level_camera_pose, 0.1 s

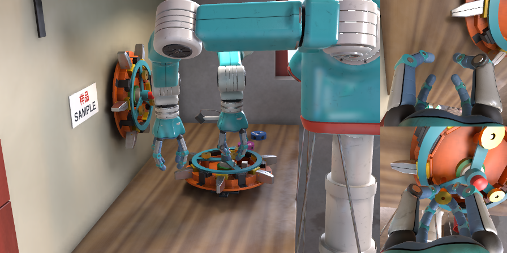R 98 475 1280, 0 100 -1, 78 0 62, 21, tips 0 -17 122, 16 0 123, 0 17 122, -18 0 122. L -72 463 1210, 1 100 1, 62 -1 79, 45, tips 0 29 123, 29 0 123, 0 -29 123, -29 0 123. Base. Camera 592, -1 29 96, 100 5 0
R524619570500600499578500562021t500500500i500500500m500500500r500500500 L482616553501600501562499579045t500500500i500500500m500500500r500500500 B500500500

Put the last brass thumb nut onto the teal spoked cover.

R524619570500600499579500562006t500512494i484497492m502487494r516497492 L482616552501600501562499579045t500499500
